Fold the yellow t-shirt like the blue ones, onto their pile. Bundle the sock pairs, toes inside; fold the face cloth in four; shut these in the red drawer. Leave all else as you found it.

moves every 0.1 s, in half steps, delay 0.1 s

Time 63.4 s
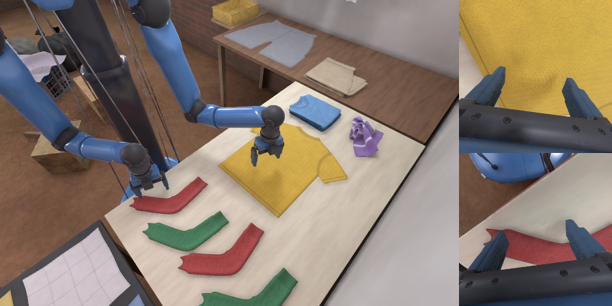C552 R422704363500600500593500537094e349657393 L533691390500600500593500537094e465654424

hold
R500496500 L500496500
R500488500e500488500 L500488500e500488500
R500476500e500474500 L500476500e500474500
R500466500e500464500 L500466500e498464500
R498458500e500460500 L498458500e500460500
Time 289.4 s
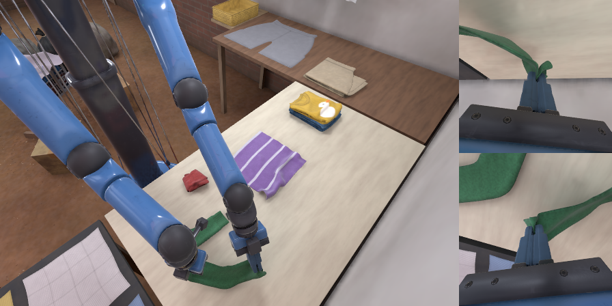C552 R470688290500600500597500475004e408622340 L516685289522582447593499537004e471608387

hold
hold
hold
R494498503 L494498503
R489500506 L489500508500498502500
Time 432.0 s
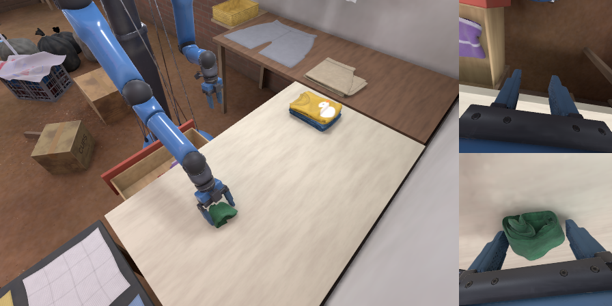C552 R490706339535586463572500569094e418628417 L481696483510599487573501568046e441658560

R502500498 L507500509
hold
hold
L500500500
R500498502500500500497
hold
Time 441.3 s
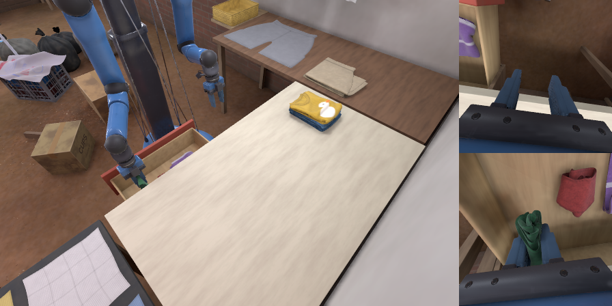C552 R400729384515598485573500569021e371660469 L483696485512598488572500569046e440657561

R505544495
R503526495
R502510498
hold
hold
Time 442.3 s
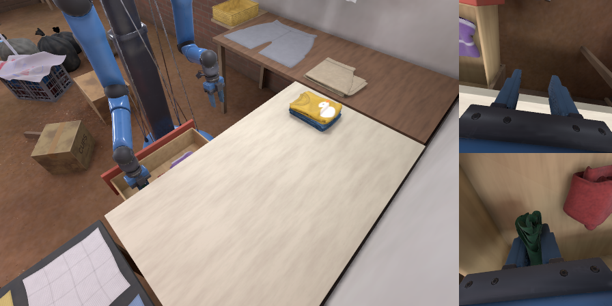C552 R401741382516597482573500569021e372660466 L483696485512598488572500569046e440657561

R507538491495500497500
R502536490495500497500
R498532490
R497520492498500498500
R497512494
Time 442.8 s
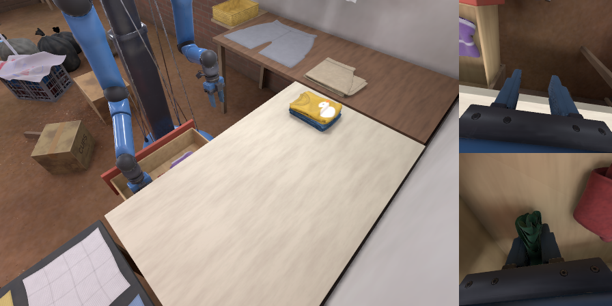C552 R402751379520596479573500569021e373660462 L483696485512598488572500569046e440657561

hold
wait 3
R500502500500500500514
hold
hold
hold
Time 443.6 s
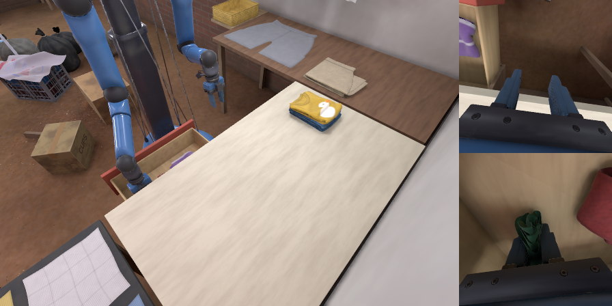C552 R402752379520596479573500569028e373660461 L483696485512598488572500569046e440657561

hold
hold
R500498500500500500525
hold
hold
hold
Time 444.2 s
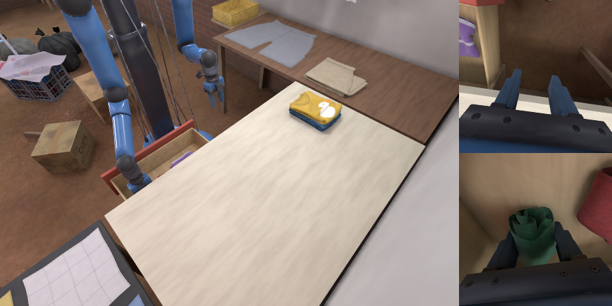C552 R402752379520596479573500569060e373660461 L483696485512598488572500569046e440657561

R500500500500500500526
hold
hold
hold
hold
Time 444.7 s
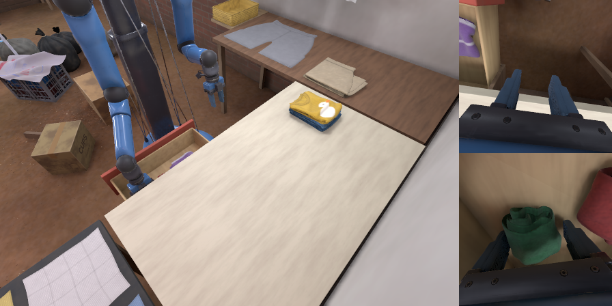C552 R402752379520596479573500569086e373660461 L483696485512598488572500569046e440657561

hold
R496490501
R492478501500500500504
R489458506502500502500
R487440510505500503500
R488426512507500505500
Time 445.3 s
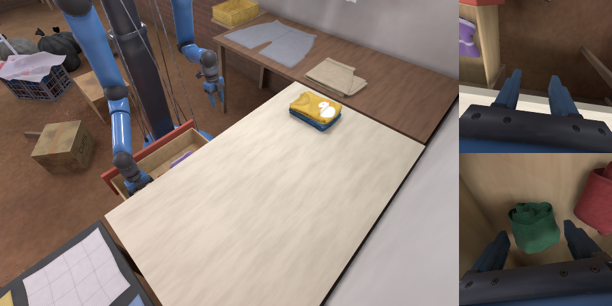C552 R400745380519596480573500569090e373660464 L483696484512598488572500569046e440657561

R489416518507498509492
R492410526508490511500
R497410533508482511485
R504418540506478511500
R510428549505476509474
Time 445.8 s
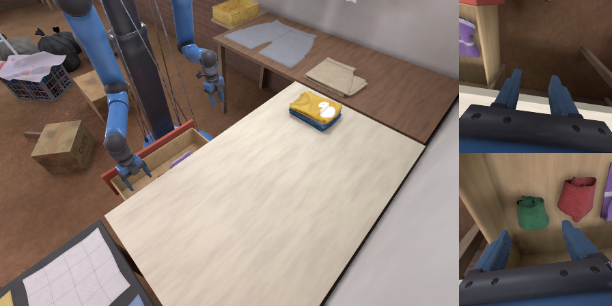C552 R398719388511599488564502577075e370660472 L483696485512598488572500569046e440657561

R515440558505472509500
R521454568503470508484
R525468569503470506500
R525478567503474506495
R520488552503482504500
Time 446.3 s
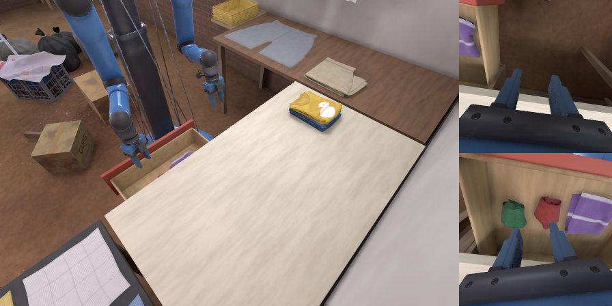C552 R403707404507599492544504590040e367659479 L483696485512598488572500569046e440657561

R513494532502488502500
R506498515
hold
hold
R506500501500496500500
R513500506500490502500
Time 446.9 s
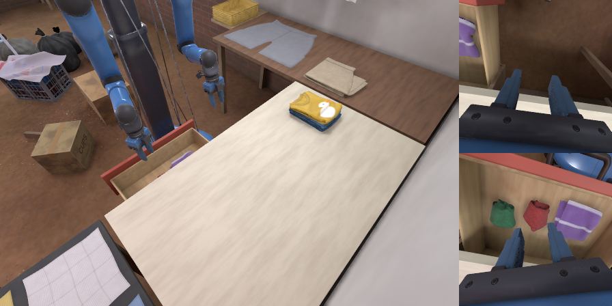C552 R405706410506600494537504593040e363658483 L483696484512598488572500569046e440657561

R522502513500482502500
R531504519500476502500
R540506522500470502500
R544510526500466502497
R547514527500464502500
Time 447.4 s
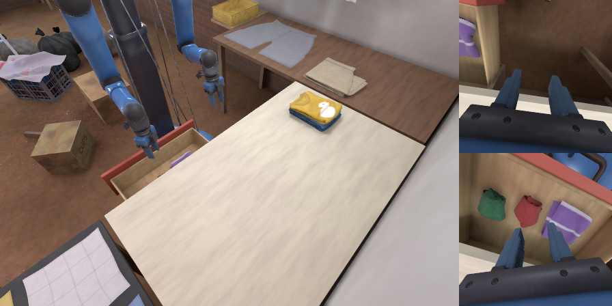C552 R413707414505600495518504598040e362658480 L483696485512598488572500569046e440657561

R546514525500464502500
R546516525500464502500
R545518527500464502500
R545518527500464502500
R545520527500466502500
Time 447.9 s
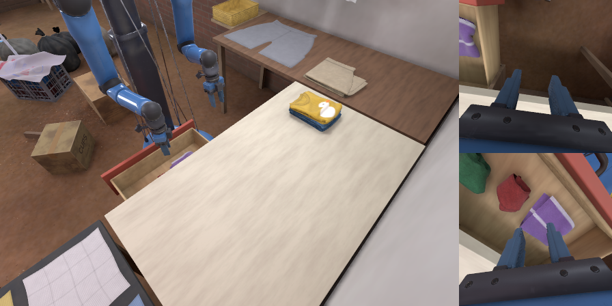C552 R426712421504600496483505598037e363659475 L483696485512598488572500569046e440657561

R547526529502468502500
R549532529503468504497
R547536529503468504500
R545540527502468502500
R540542524502468502500
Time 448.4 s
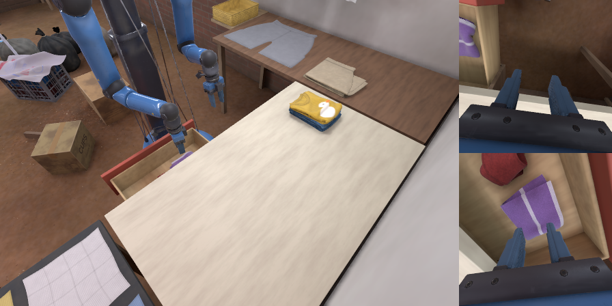C552 R439720429501600498453502588035e369660469 L483696485512598488572500569046e440657561

R534544523502468502500
R529548518502478500500
R524550514502488500500
R518548511500494500500
R511544508500496498500
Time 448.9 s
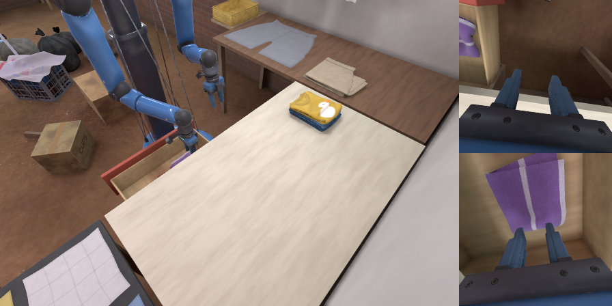C552 R448733435499600500433499574034e376660466 L483696485512598488572500569046e440657561

R507532505
R504520501
R502512500500500500500
R500508500
R500512500
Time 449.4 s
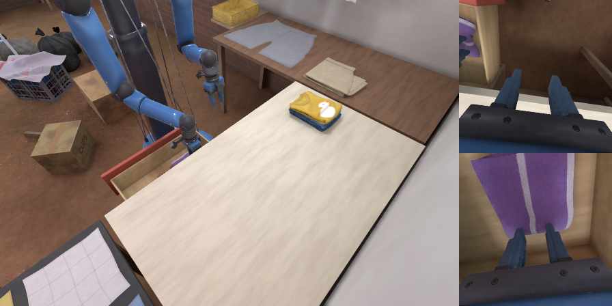C552 R450742436500600500432500573034e380659465 L483696485512598488572500569046e440657561

R500518500
R498524500
R500526500
R500524500
R500520500
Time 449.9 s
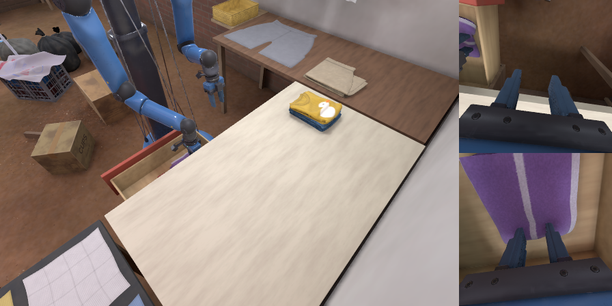C552 R450748436500600500432500573034e382659464 L483696485512598488572500569046e440657561

R500514500
R500510500
hold
hold
R498496500
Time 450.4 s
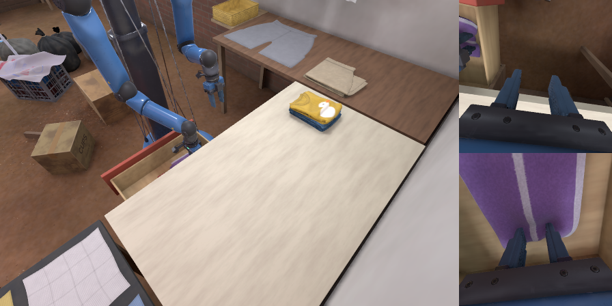C552 R450750436500600500432500573034e383659463 L483696485512598488572500569046e440657561

R498484500
R498464500
R498444498500500498497
R491426497498502498500
R483418495498502498500
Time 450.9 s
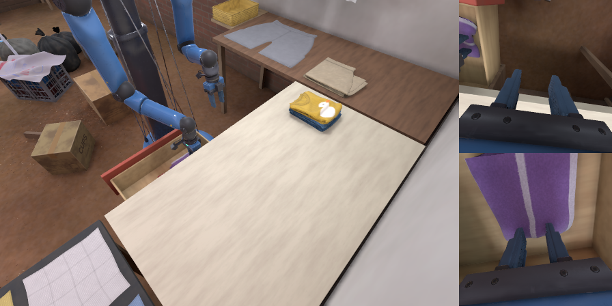C552 R450740436501600500432500573034e377660465 L483696484512599488572500569046e440657561

R476418491498504498500
R468422489498504498500
R459432486496502499500
R453440487495502497500
R443446487495500497500
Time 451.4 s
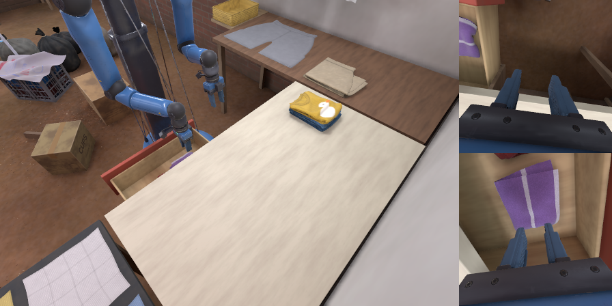C552 R443721433503600497434504575031e369660469 L483696485512598488572500569046e440657561

R435452484495500497500
R433462484495500497500
R437472487
R452480491498500498500
R471488494
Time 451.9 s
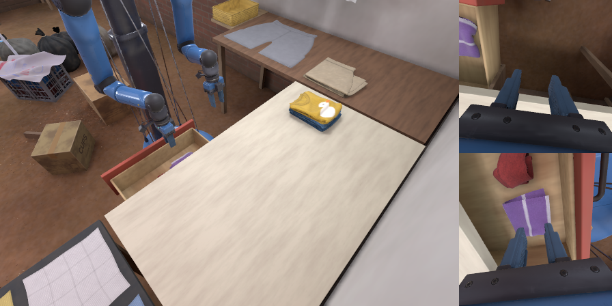C552 R426709430507600494434509575031e356658478 L483696485512598488572500569046e440657561

R486496498498500500500
hold
R500500500
hold
R498500500
R492498503
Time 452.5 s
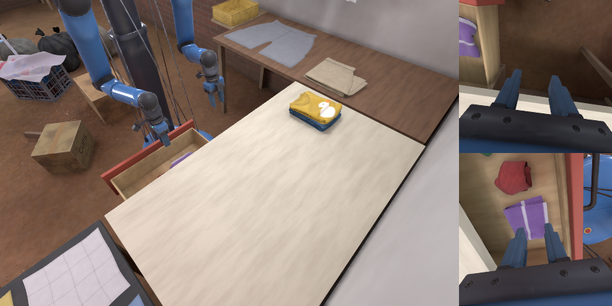C552 R422707429507599492434511575031e354657481 L483696485512598488572500569046e440657561

R483496507498500498500
R465494511495498497500
R450492518493496495497
R441492525493496493500
R436496532493498493500
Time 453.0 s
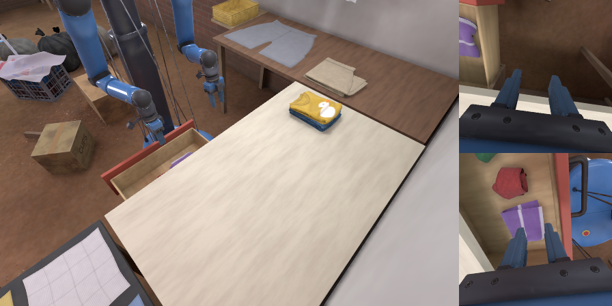C552 R415706431510599490433514573031e347654488 L483696484512599488572500569046e440657561

R437502536491498491500
R439510540488498490500
R446526541486500490500
R453540536486500488500
R467552525488500488500
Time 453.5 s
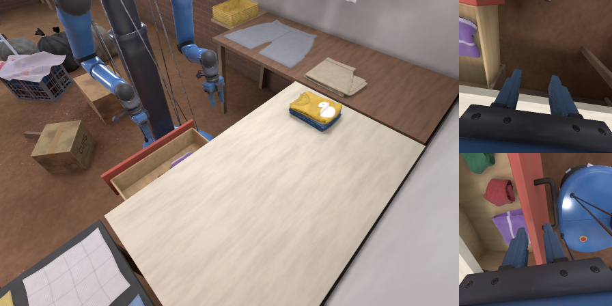C552 R398709442519596480434527570028e330639507 L483696485512598488572500569046e440657561

R486560514488500490500
R495570505488500490500
R498576500490500489500
R507566493493500493500
R512552488495500495500
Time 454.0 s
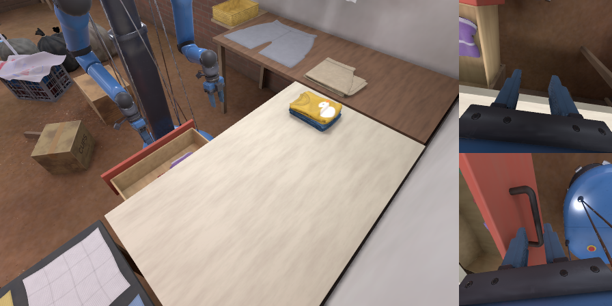C552 R393727445529591470438541566028e326634511 L483696484512598488572500569046e440657561

R512536488495500497500
R511520490
R505508493
hold
hold
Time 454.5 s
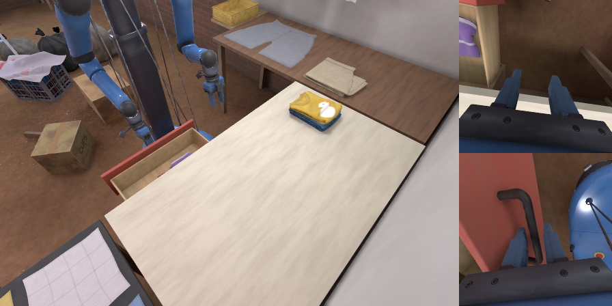C552 R396736443531589467439545565028e329639507 L483696484512598488572500569046e440657561

hold
R500500500500500500472
R500500500
hold
hold
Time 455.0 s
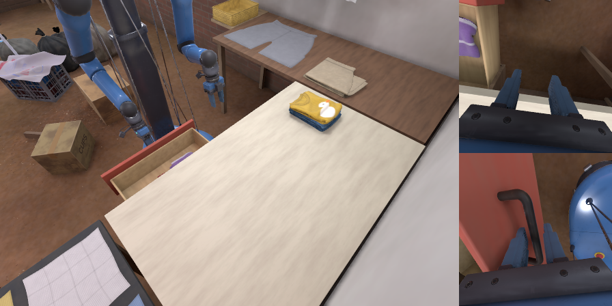C552 R396736443531589467439545565028e329639507 L483696485512598488572500569046e440657561

hold
hold
hold
hold
R502500500
R503500495500502498500
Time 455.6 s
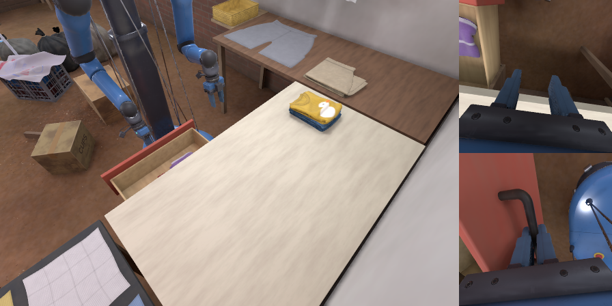C552 R396736443531589467438545564012e329639507 L483696484512598488572500569046e440657561

R511500490499502496500
R517500481497502494500
R524500474495502493500
R528500469493502493500
R530500469493502493500
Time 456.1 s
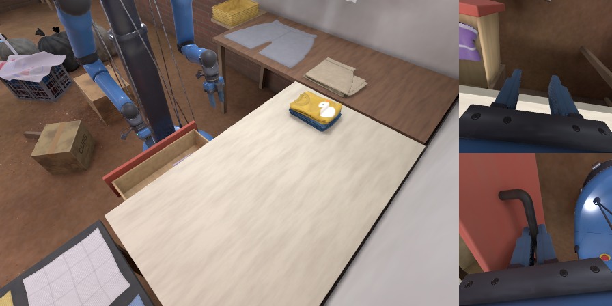C552 R400736439534587465439549563012e332641507 L482696485512598488572500569046e440657561

R530498469493502493500
R529498467493502491500
R531498467493502491500
R529498467493502493500
R530498469493502493500
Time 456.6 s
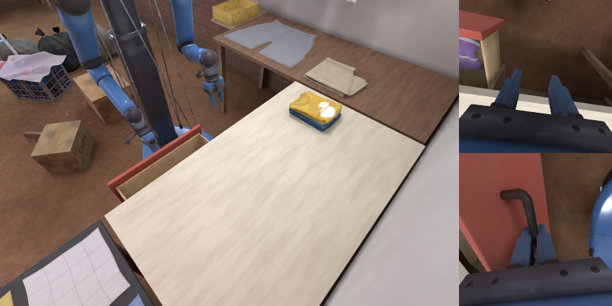C552 R407736431539583460442556560012e337645504 L483696485512598488572500569046e440657561

R530498469493502493500
R528498469493502493500
R530498469493502493500
R530498469493502493500
R528498469495502493500
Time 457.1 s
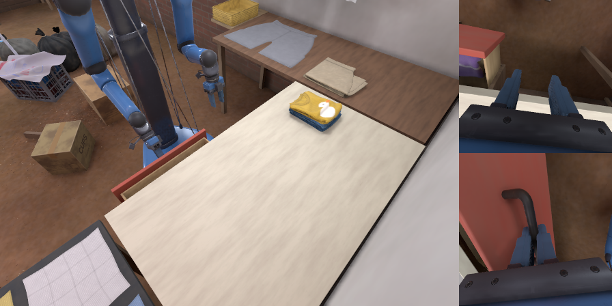C552 R416735422543578454446563556012e342649498 L483696485512598488572500569046e440657561

R528498469495502493500
R528500469495502493500
R528500469495502495500
R528500469495502495500
R528500469
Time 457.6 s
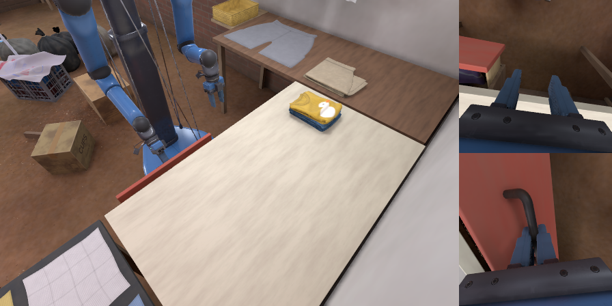C552 R423735415546574452448567553012e346652494 L483696485512598488572500569046e440657561

R526500472497502496500
R526500472497502496500
R526500470497502496500
R528500469497502496500
R526500472497502496500
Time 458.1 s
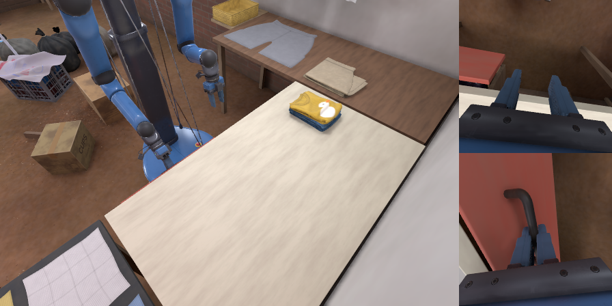C552 R431735406548572450450570552012e353656487 L483696485512598488572500569046e440657561

R521500477
R515500481
R510500486
R507500491
hold
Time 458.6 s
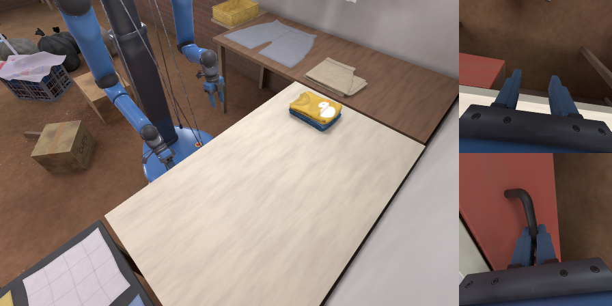C552 R435735402549571449451570551012e357657483 L483696485512598488572500569046e440657561

hold
hold
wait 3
R500500498500502500514
R498500500
hold
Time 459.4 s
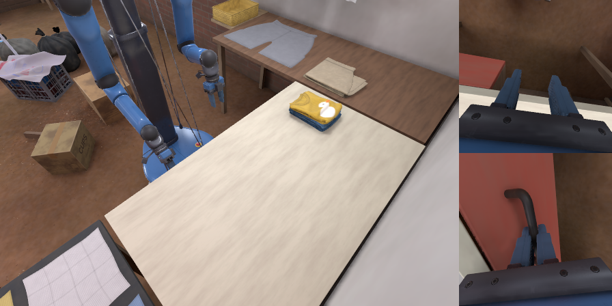C552 R435735402548571449451570551012e357657483 L483696485512598488572500569046e440657561

L500500500500500500507
R494494503
R489486510 L500500500500500500514
R481476519
R476464526500500500515 L500498502500500500508
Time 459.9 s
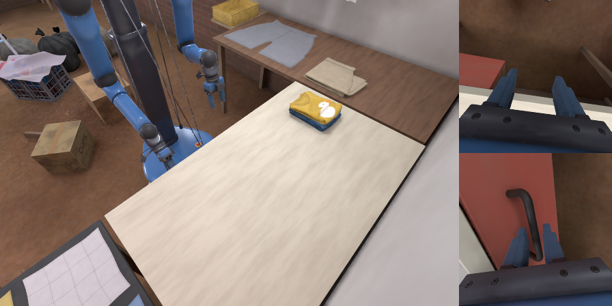C552 R433733404548571449451570551026e355657485 L483696484512599488572500569060e440657561

R469456533502500500500
R465450536502500502517 L500500500500500500507
R463448538505500503500
R463448538505500505520 L500500500500500500507
R463450538507500507500
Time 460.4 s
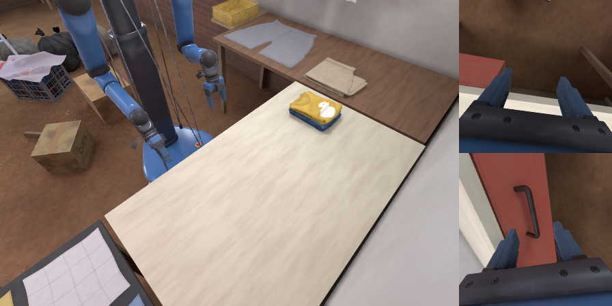C552 R423718415546574451449567554071e343650498 L483696485512599488572500569081e440657561

R463452538509500509518 L500498500500500500506
R467456535510500511500
R472462531509500509505 L500500500500500500507
R479474521507500507500
R488484512
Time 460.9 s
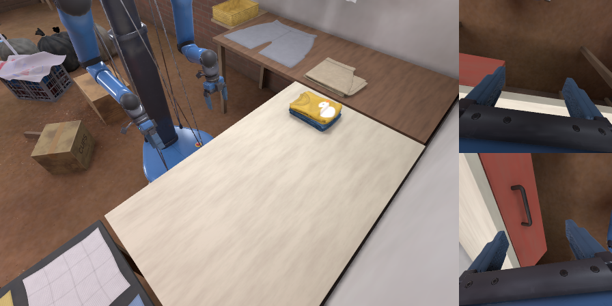C552 R415707423540581457445559559094e336645504 L483696485512599488572500569094e440657561

R495494505502500502500
hold
hold
hold
hold
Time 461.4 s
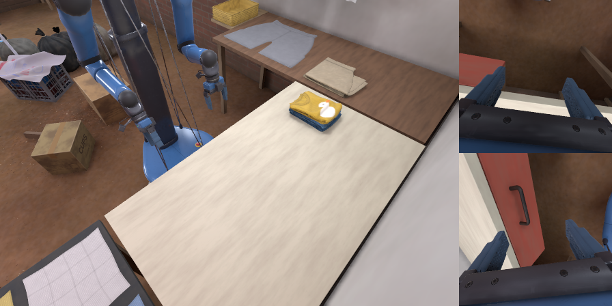C552 R413706424539582458444557560094e335644505 L483696485512599488572500569094e440657561

hold
hold
hold
hold
hold
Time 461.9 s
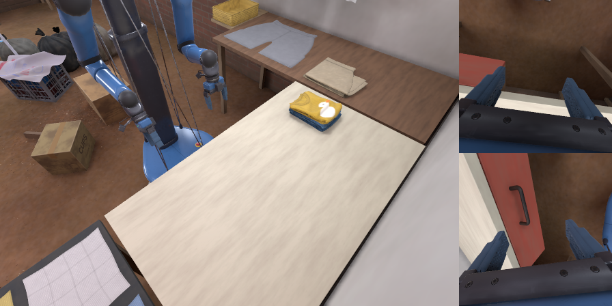C552 R413706424539582458444557560094e335644505 L483696485512599488572500569094e440657561

done
